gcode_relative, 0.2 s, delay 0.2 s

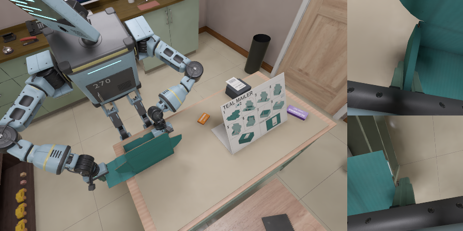R 458 -282 -4, 1 0 -100, -3 -100 0, 0. L 482 117 27, 46 0 -89, -2 -100 -1, 9. Base. Camera 948 -18 917, -56 24 -79, 50 86 -10

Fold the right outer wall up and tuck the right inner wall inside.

T1 G91 G1 X-0.1 Y4.9 Z0.7 A0.0 B0.0 C0.0 S0.1
T2 G91 G1 X0.0 Y0.0 Z0.0 A0.0 B0.0 C0.0 S0.0
